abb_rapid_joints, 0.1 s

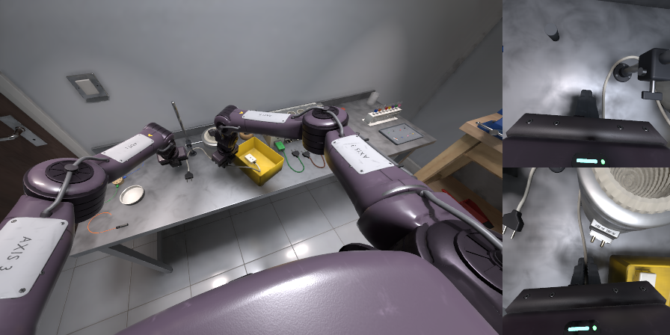R joints 82 16 -100 60 -62 -6 103, 635 -74 855, 22 10 -97, 50 -87 2, 5. L joints 83 2 -126 33 -45 10 135, 733 129 835, 39 0 -92, 1 -100 0, 0. Torso joints 748. Camera 128 -25 1452, 59 -21 -78, -33 -94 0
T_ROB_R: MoveAbsJ [81.8,15.8,-99.6,59.6,-62.2,-5.8,103.4], vmax, fine, tool0;
T_ROB_R: g_MoveTo 5.2;
T_ROB_L: MoveAbsJ [83.5,2.2,-125.6,32.5,-45.1,10.1,134.7], vmax, fine, tool0;
T_ROB_L: g_MoveTo 0.0;
Set_torso [747.5];

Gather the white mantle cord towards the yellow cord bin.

T_ROB_R: MoveAbsJ [83.4,18.9,-98.2,66.7,-64.6,-8.3,106.7], vmax, fine, tool0;
T_ROB_R: g_MoveTo 0.1;
T_ROB_L: MoveAbsJ [83.1,2.0,-125.7,31.9,-44.6,10.3,134.6], vmax, fine, tool0;
T_ROB_L: g_MoveTo 0.2;
